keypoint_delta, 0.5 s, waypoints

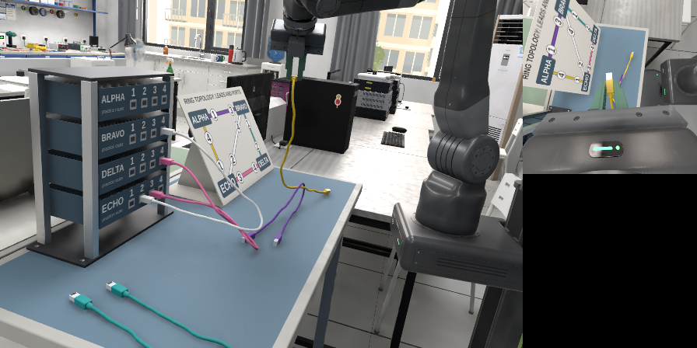R 82 60 988, 7 81 58, 99 0 -12, 13. Camera 414, 3 29 96, 99 -11 0

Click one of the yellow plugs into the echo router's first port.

R485491385466501489439502505
